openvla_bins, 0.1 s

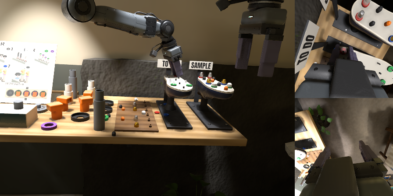R 240 -70 522, -6 96 27, 8 28 -96, 94. L 139 -116 1053, 33 86 39, 33 28 -90, 29. Base. Camera 345, 6 -96 -27

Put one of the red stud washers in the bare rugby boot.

128 128 128 128 128 128 255 128 127 128 128 128 128 99 128 128 128
